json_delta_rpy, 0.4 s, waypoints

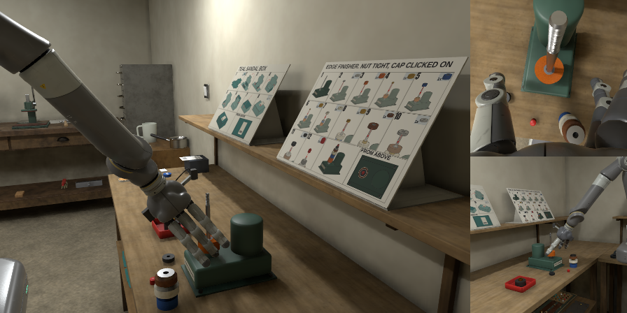R 551 173 129, 57 2 -82, 3 -100 0, 152, tips 0 -93 176, 30 125 157, 0 91 178, -30 122 160. Camera 264 -660 543, 42 88 -23, 90 -43 0

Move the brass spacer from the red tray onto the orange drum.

{"arm": {"position": {"x": -23.3, "y": 19.5, "z": 9.6}, "rotation": {"roll": -0.1, "pitch": 0.3, "yaw": -0.3}, "grip": 0.90, "thumb": {"thumb_x": 0.0, "thumb_y": 12.2, "thumb_z": -0.3}, "index": {"index_x": 0.0, "index_y": -0.5, "index_z": 0.2}, "middle": {"middle_x": 0.0, "middle_y": -12.4, "middle_z": 0.1}, "ring": {"ring_x": 0.0, "ring_y": 3.0, "ring_z": -3.0}}}
